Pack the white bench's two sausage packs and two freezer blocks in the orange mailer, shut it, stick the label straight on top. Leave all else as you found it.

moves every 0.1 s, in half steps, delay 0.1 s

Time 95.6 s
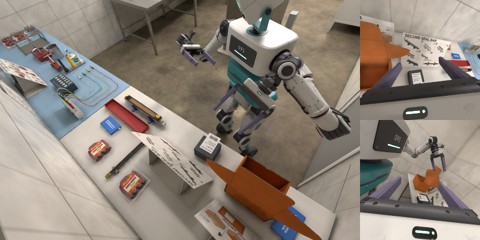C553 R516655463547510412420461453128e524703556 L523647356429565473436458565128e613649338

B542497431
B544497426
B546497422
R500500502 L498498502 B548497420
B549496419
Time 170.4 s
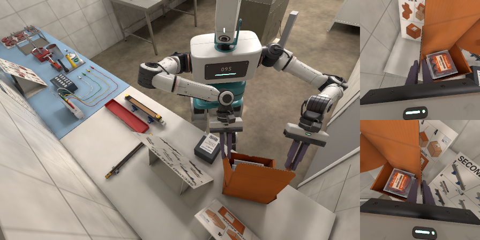C553 R532680329500581441400506507014e459603382 L591680316476579444406495533012e660656400

R534498494496526499500 L469498507501482502500
R522496495498518499500 L478498505501488502500
R510498497498508499500 L488498502
L496498501500498500500
hold
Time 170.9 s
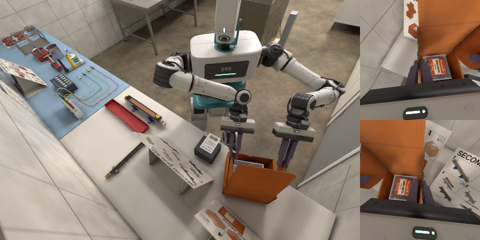C553 R538679328490579439403507524014e475602379 L585680317482579441402493521012e655657395

R500500500500500500486 L498500501500500500488
hold
hold
hold
R503502503 L502502501
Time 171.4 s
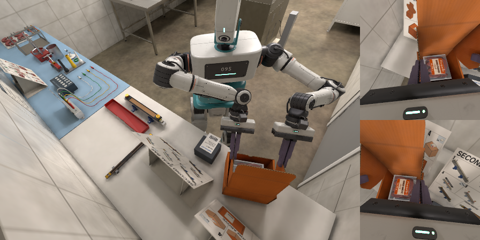C553 R538680328489579439403506524003e475602379 L585679318483579441402494521003e654657394

R507514515498500499500 L506516513499498502500
R510530526495500497500 L508530527497498503500
R511542534495500497500 L512542532497498505500
R510546533497500497500 L512548532497498505500
R509550531499498496500 L511550528499496504500
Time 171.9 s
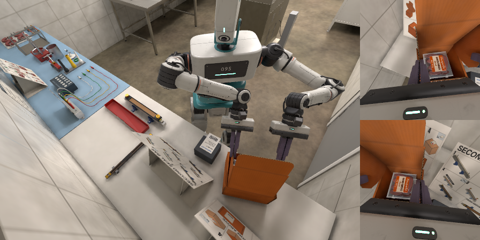C553 R540686334488575435403506525003e480603378 L586686323482575436403495522003e660660402

R508552527499498496500 L510554524501496504500
R507554523497500497500 L508556520499498504500
R506556519498500499500 L510556518499498504500
R504552513499500498500e520524492 L508552512501496504500
R503546510499500496500e515520493 L507546508501496504517
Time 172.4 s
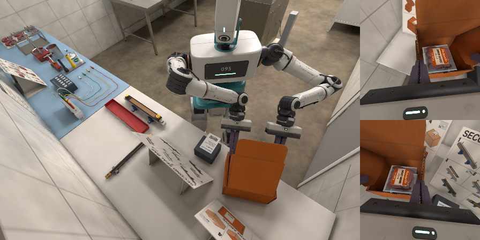C553 R541698339486572432403505525003e487609376 L587698329481572433403495522004e664664410

R501530504 L506530505
hold
L504506499505498503500
hold
hold
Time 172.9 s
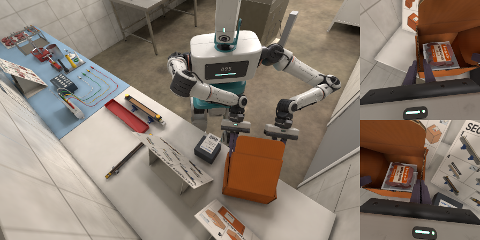C553 R542702340486571431403506525002e490611376 L588703330481571433403494521020e665666413

hold
hold
L508478519
L516454537499504498500
L523444533498516494500
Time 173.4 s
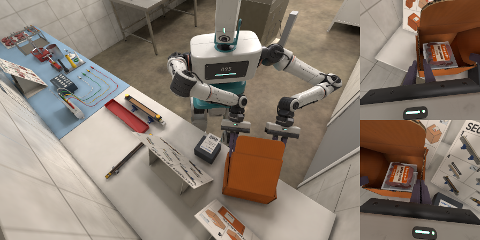C553 R542702340486571431403506525002e490611376 L590698334480572433403494522020e667662416

L527446515498528492500
L528452502497536490500
L526458496497536490500
L522458491497536490500
L517458486496536489540
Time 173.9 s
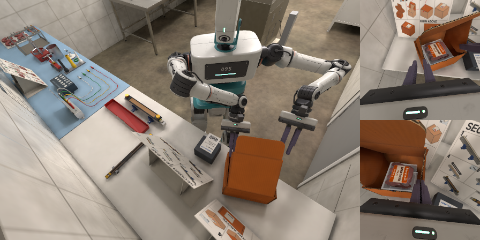C553 R542702340486571431403506525002e490611376 L596686335468572438412502547020e673652424

L508456485495534489540
L499456484495534491540
L492452480497536490540
L487452477497536490534
L480452475495536489500
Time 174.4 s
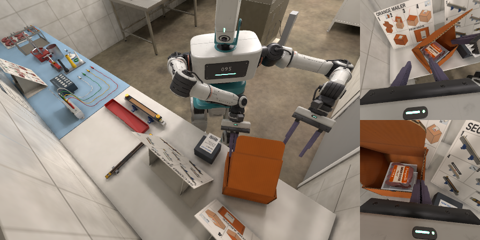C553 R542702340486571431403506525002e490611376 L597673331456573448433511574060e673650421

L477450472495534489500
L475448472497534490500
L475450472497534490500
L473454475495534489500
L470454476495534489500
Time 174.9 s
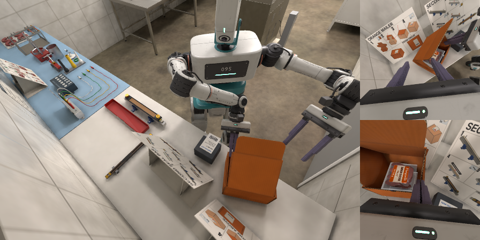C553 R542702340486571431403505525002e490611376 L591660324448576462462519591075e663649403

L465460481495534491500
L458470486495534491500
L451484496496534489500
L444490502496534489500
L441496506495534491500
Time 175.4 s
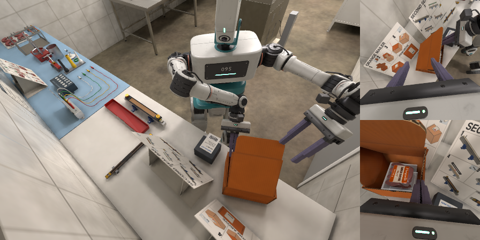C553 R542702340486571431403505525002e490611376 L578651321445581479500525597075e648641386

L442502509495532491500
L452502508496526493500
L466502504498518494500
L484502501499510498500
L494500500
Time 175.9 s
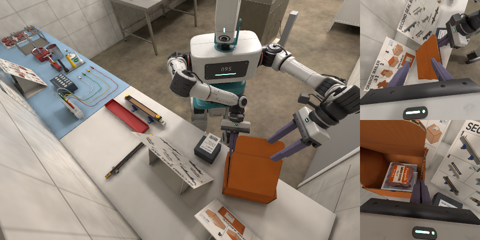C553 R542702340486571431403506525002e490611376 L567651322446584488522527594075e639639380

L500500500
hold
L500504500
L500524508502500499500
L501548518504500499503
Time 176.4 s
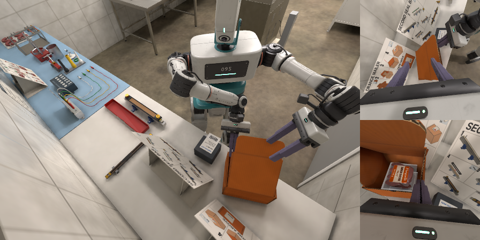C553 R542702340486571431403506525002e490611376 L567652323446583489522527594075e639639380

L505560530508500498500
L509562535512500498500
L506568527516500497500
L505574515515500495495
R499500498 L499576496513500496500
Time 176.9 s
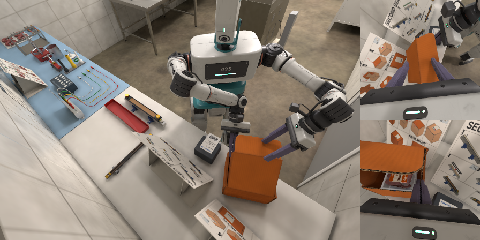C553 R541702340486571431403505525002e490611375 L568668330448585497522518596078e644647384

L497574482511500496484
L493560469510502497500
R500502500501498496518 L491546465508500498500
L495526476
L499512490499500498500
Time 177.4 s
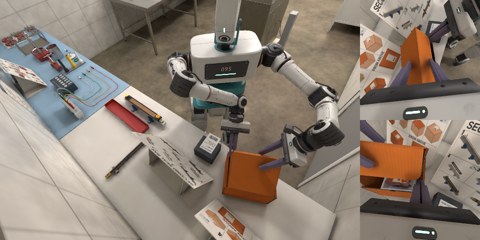C553 R541702340487571431403505525003e490611375 L567683325449586505523507597062e639652381

hold
R501498502
R503482518500500500500
R500464535500502500500
R475458541
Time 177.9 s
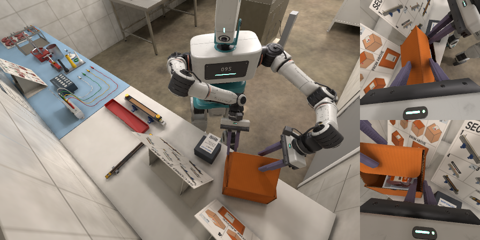C553 R542700343488572431403507524020e489610376 L567684324450586506523507597062e638652380

R445460538500502500500 L499502498496500501500
R425470529 L501510502488500502500
R419478523e430470517 L503522510480500504500
R432484517 L505534517475500506500
R453490510 L506540521469500507497
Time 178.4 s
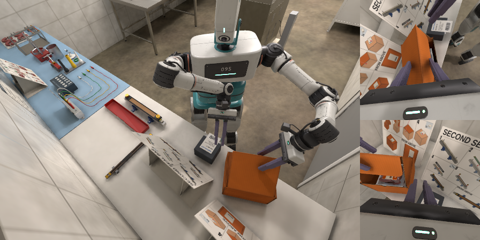C553 R524690352488572431403508525020e472601380 L567687327447585494523521595063e645657387

R476496503 L506544521467500508500
R492500500 L506544521469500507514
L508540527475500506500
L509534535482500503500
L510526545492500502500
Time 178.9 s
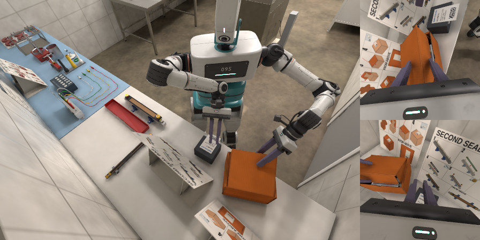C553 R521690352487572432404507525020e469600381 L569697332443577473520545587061e657664401

L511520549
L508532539
L506546525e514502525
L504546513
L502538506
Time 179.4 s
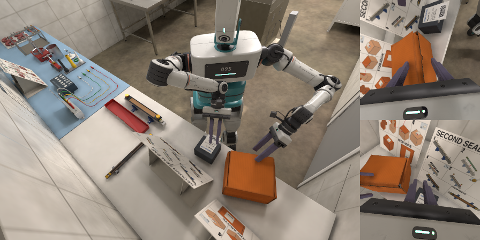C553 R521690353487572432404507525020e469600381 L571706342442576471520547586077e664665412

L501530502
L500524500
hold
L500506500
hold
hold
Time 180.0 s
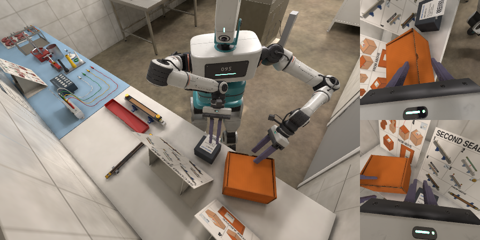C553 R521690353487572431404507525020e469600381 L571711342442576471520548585077e665667413

R500476500 L500470500
R499448498 L498436501504498501473
R500426500e473460534 L492418500509490508500
R500414500e470456539 L483426505515482514500
R500408500e468460539 L479446506519478519500
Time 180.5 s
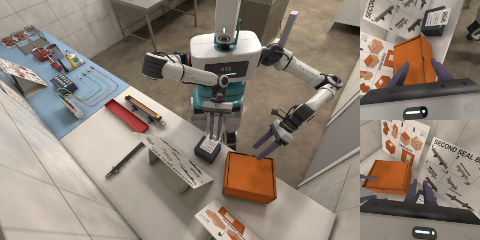C553 R521678353487572431404507525020e465595385 L570698343441575472514544589077e665664411

R499410498e470466539 L478466505519476521500
R500412500e474470537 L478478505519476521500
R502416499e479476534 L479480506519476521500
R500434500e486482523 L479482506522476518500
R499456498e492488515 L481488506524476518500
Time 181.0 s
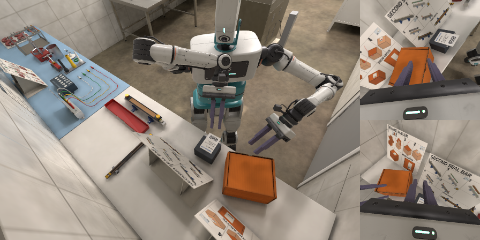C553 R521654353487572432404507525020e457586395 L564690344433569471485527595050e665663411

R499480498 L481490506524476518500
R500494500 L481494508526478515500
L483494507527480513500
L483496505529480514500
L483500505529478514500
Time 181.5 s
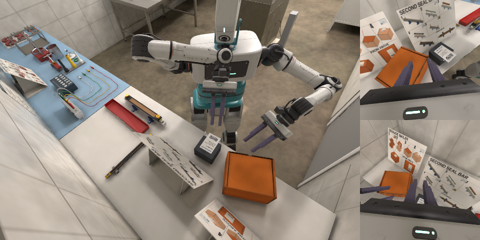C553 R521650353487572432404507525020e456584397 L559688346430566473463499593050e663664409

L485500507529480512500
L484500509529482512500
L485500507529482512500
L489500504524484509500
L492500502516488505500
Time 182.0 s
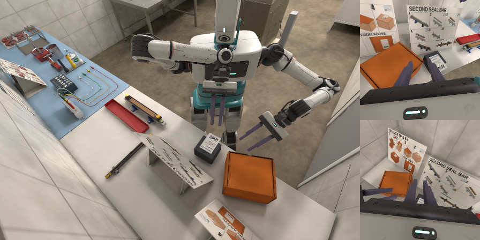C553 R521650353487572431404507525020e456584397 L555688348427564478449470580050e661666407

L494500502
hold
hold
hold
B500500504
B500500514
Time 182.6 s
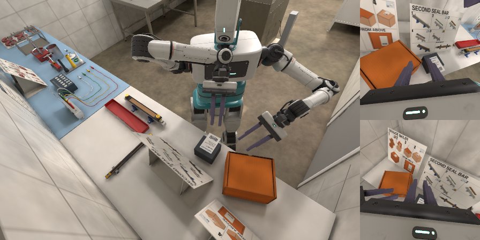C553 R521650353487572431404507525020e456584397 L554688348427564478446465577050e661666407

B500500529
R504500499 L502500501 B500500544
L504500501 B500500556
B500500564
B500500569
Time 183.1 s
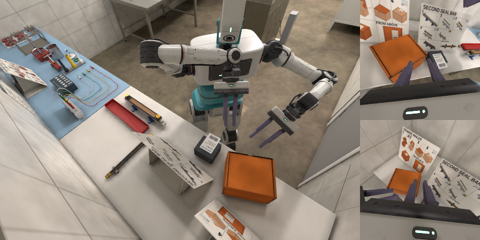C553 R537650351498572430401507511020e465584387 L571688352431564467435465568050e667666423

B500500571
B500500569
B500500563
B500500554
B500500543
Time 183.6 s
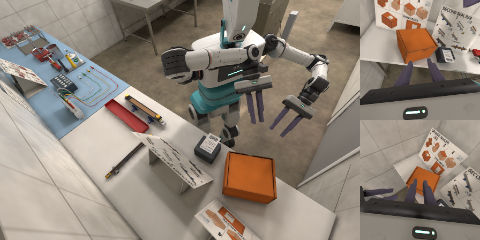C553 R565650354515572432401507485020e486584370 L598688363441564451420465549050e672666456

B500500529
B500500513
R496500499 L496500497 B494500503
B482500501
B468500504
